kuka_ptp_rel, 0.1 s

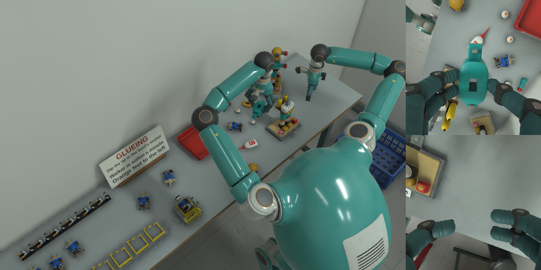R joints 110 99 -68 115 -74 93 -82, 448 -344 120, -1 -1 -100, 58 -82 0, 41, tips 0 -30 129, 12 28 130, -12 28 130. L joints 141 37 -70 87 -67 102 114, 443 -45 236, 0 0 -100, 88 47 0, 33, tips 0 25 145, 12 -25 146, -12 -25 147. Torso joints 339. Base. Camera -365 696 1475, 52 -31 -80, -54 -84 -3

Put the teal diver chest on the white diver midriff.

R: GRIP(43.6)
L: PTP_REL {A1 1.39, A2 -4.17, A3 0.00, A4 -5.53, A5 -0.53, A6 0.57, A7 -3.10}
L: GRIP(18.3)
